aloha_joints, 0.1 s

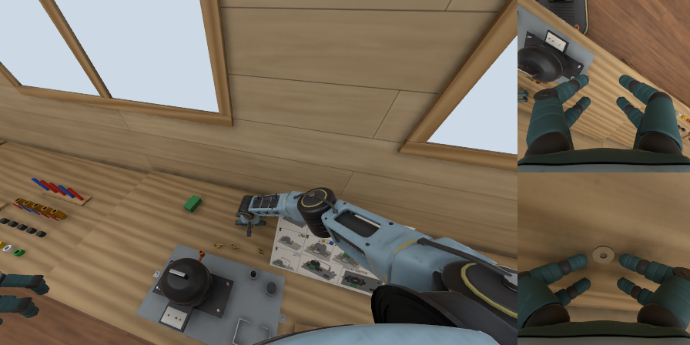R joints 59 4 -113 40 69 -46 -17, 540 -104 0, 23 -8 -97, 30 95 0, 35, tips 19 -26 110, 19 26 110, -19 26 110, -19 -26 110. L joints 66 109 -67 129 97 -86 -68, 308 414 352, -2 -2 -100, 0 100 -2, 40, tips 18 28 131, 19 -28 131, -19 -28 131, -19 28 131. Torso joints 921. Base. Camera 130 -20 773, 67 -20 -72, -28 -96 0
[1.145, 1.896, -1.164, 2.260, 1.694, -1.495, -1.181, 0.36, 0.018, 0.028, 0.131, 0.019, -0.028, 0.131, -0.019, -0.028, 0.131, -0.019, 0.028, 0.131, 1.026, 0.077, -1.965, 0.706, 1.196, -0.796, -0.297, 0.32, 0.019, -0.026, 0.110, 0.019, 0.026, 0.110, -0.019, 0.026, 0.110, -0.019, -0.026, 0.110, 0.921, 0.000, 0.000, 0.000]

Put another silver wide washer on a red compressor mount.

[1.145, 1.893, -1.163, 2.258, 1.694, -1.496, -1.180, 0.36, 0.018, 0.028, 0.131, 0.019, -0.028, 0.131, -0.019, -0.028, 0.131, -0.019, 0.028, 0.131, 1.022, 0.072, -1.965, 0.695, 1.197, -0.794, -0.302, 0.27, 0.019, -0.022, 0.109, 0.019, 0.022, 0.109, -0.019, 0.023, 0.109, -0.019, -0.023, 0.109, 0.921, 0.000, 0.000, 0.000]
